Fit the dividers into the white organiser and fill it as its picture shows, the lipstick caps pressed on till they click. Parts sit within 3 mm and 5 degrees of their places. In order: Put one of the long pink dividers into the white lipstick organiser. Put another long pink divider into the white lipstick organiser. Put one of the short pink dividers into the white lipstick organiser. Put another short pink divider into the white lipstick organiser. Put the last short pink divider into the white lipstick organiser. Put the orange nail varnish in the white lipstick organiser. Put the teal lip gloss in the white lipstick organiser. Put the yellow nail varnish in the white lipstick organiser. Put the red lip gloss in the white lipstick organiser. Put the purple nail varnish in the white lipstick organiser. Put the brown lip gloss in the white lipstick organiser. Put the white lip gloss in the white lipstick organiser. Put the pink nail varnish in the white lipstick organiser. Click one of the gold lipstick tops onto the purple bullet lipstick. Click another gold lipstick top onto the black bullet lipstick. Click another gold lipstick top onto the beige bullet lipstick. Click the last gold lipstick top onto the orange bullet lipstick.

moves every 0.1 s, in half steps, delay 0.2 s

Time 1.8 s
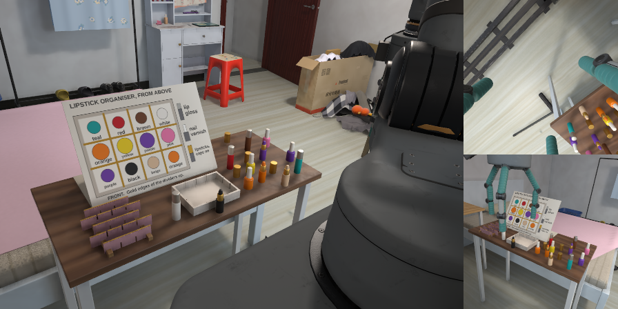C530 R594579417500600500420500440128e574474372

hold
R500504500
R500512500e500512500
R500524500e499526498
R500536500e499538498
R500544500e501542502
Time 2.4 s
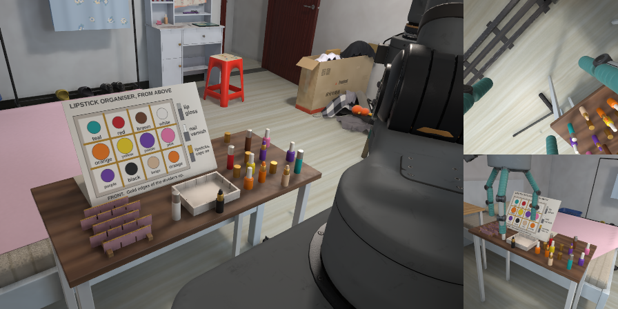C530 R594582417500600500420500440128e574477372

R500554500e502546506
R500550500e501544504
R500542500e500542500
R500538500e499540498
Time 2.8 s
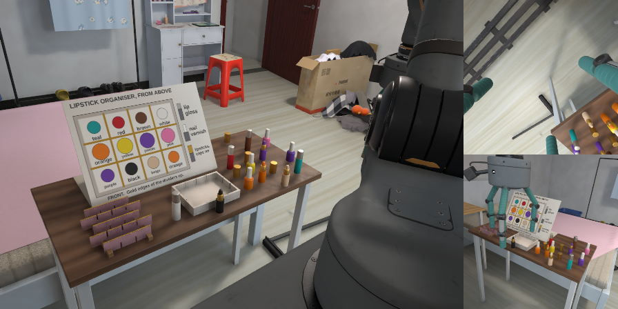C530 R594593417500600500420500440128e574486373

R500540500e500540500
R500542500e500540500
R500540500e500540500
R500538500e500540500
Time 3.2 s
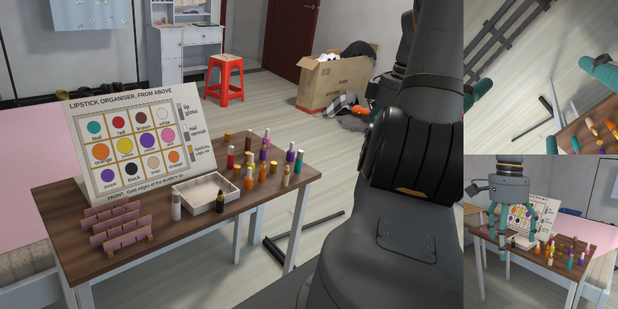C530 R594602417500600500420500440128e574495372

R500538500e500540500
R500538500e500540500
R500540500e500540500
R500540500e500540500
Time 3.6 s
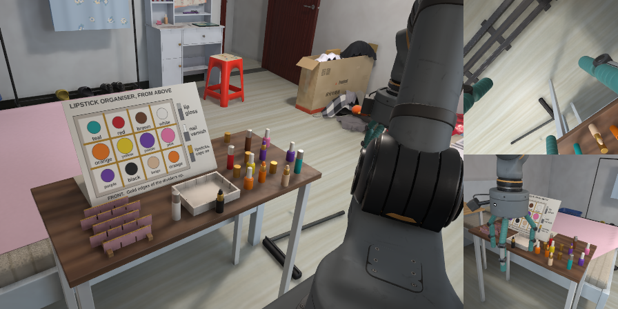C530 R593610417500600500420500440128e574504372

R500540500e500540500
R500538500e500540500
R500532500e499538496
R500522500e498530494
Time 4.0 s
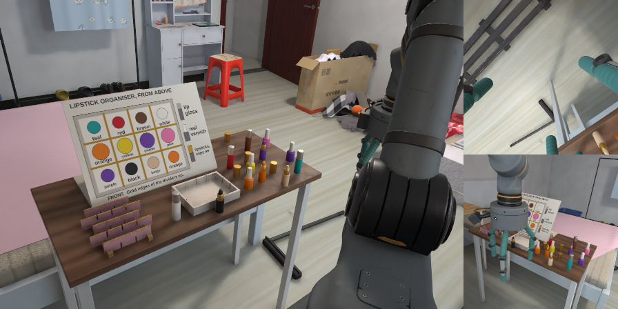C530 R594619417500600500420500440128e574513372

hold
hold
hold
hold
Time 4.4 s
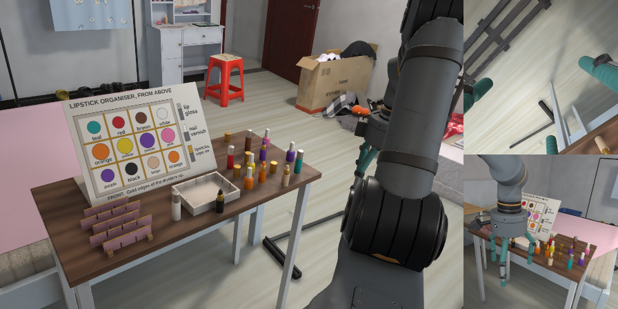C530 R594621417500600500420500440128e574516372

hold
R477504499500506500460
R451508497500514500460
R421512497500522500460
R401514495500528500460
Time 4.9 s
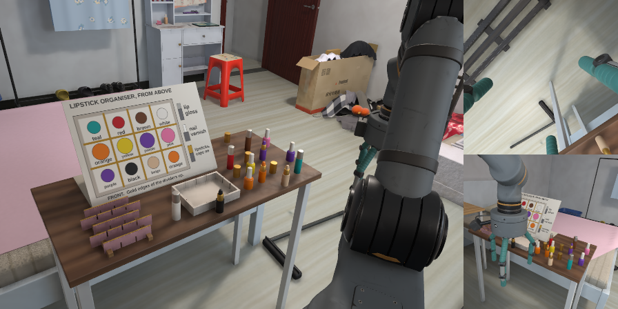C530 R589622417500600500417500444122e571516372

R395514495500532500460
R394514493500532500460
R395514495500530500460
R393516495498530501460
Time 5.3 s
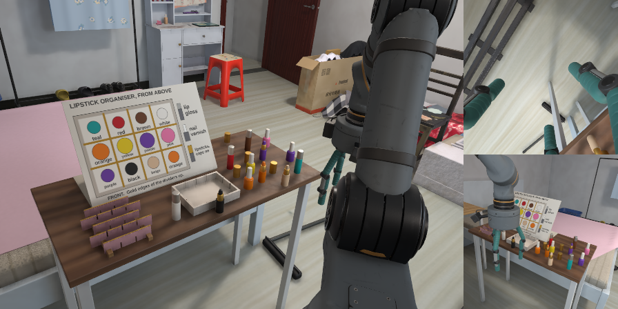C530 R570625416500600500408500461092e557513372

R393516495499532503460
R395514495501532502460
R395514495500532500463
R393514495500532500500
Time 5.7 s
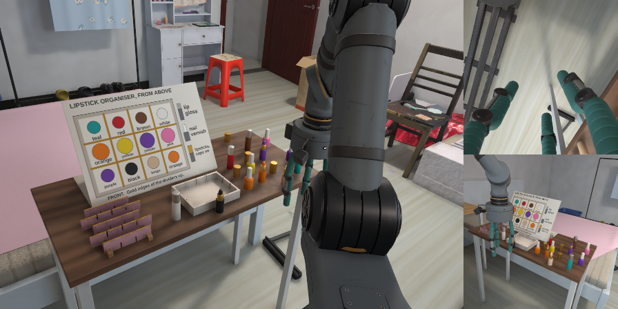C530 R547628415500600500401500484056e543513374

R393516495501530502500
R397516494501530502500
R394514493501532502500
R392514494501532502500
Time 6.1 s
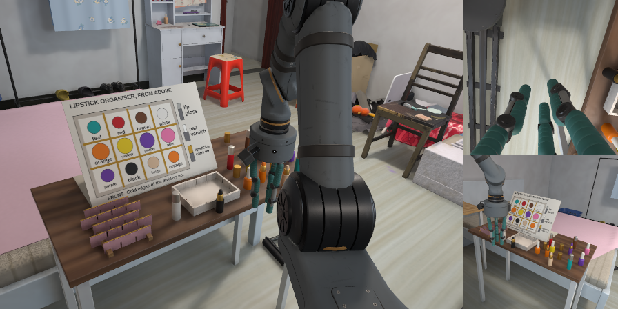C530 R524632414501600500400501507024e527514375

R393514495500530500500
R395516495500532500500
R395516495501532502500
R393514495501532502500
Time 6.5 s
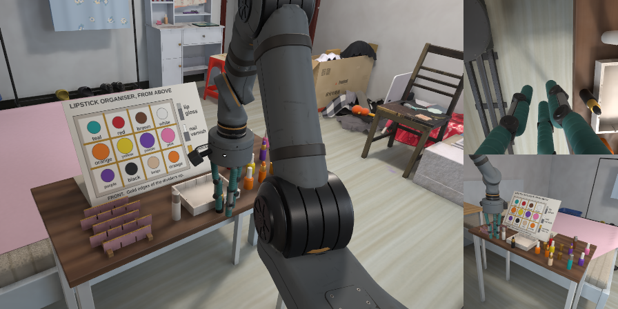C530 R501635413501600499405501531024e511518376

R393514495501532502500
R395516495503530501500
R395516495503530501500
R395514495501532502500
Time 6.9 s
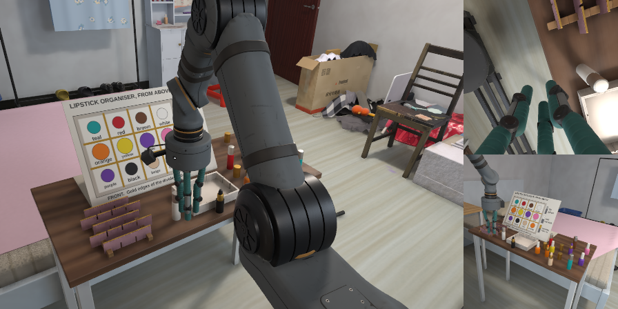C530 R475639412501600500417501555024e495523376

R393514495501532502500
R397516494501530502500
R411514494501526502500
R432510497503520501500
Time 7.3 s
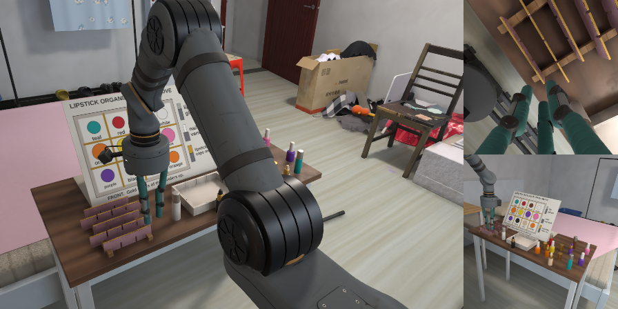C530 R455641411501600499430501571024e480532375

R462504500503512501500
hold
hold
hold
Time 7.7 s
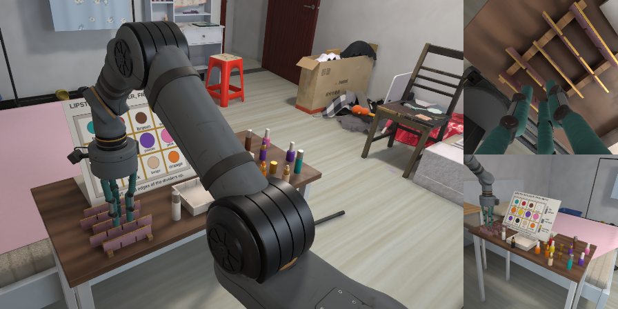C530 R442643410501600500440500580024e474536373

hold
hold
R501514502
R503530501
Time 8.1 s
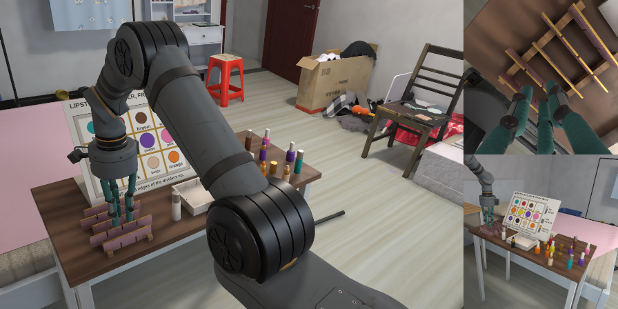C530 R443643410500600500440500580024e474536373

R503536501
R502534499
R500528500
R500520500500500500476
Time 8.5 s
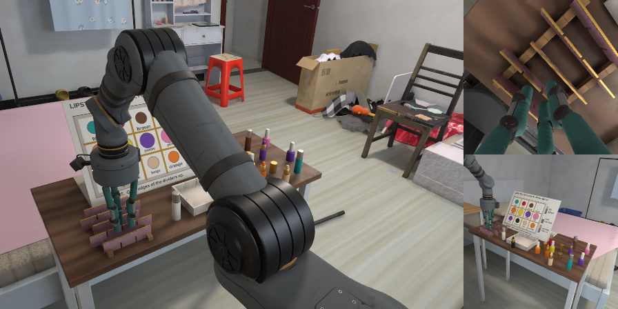C530 R443650410500600500440500580024e473540375

R500510500
R500506500
hold
hold
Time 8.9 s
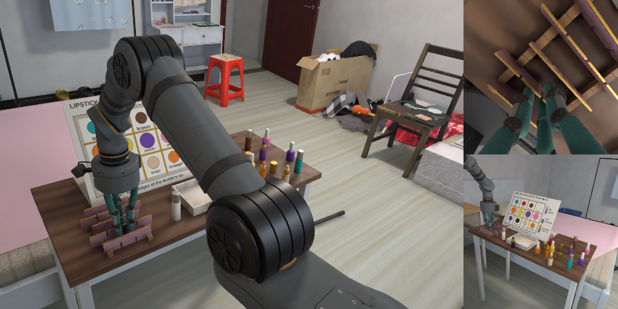C530 R443653410500600500440500580010e472541376

hold
hold
R500486500
R503468501
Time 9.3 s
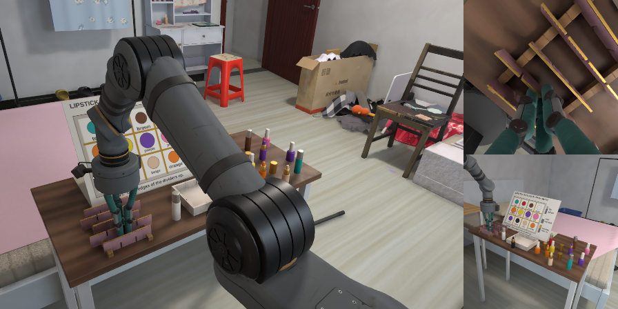C530 R443653410500600500440500580008e472541376

R513448513
R525438530
R543448553
R560468573499500498500
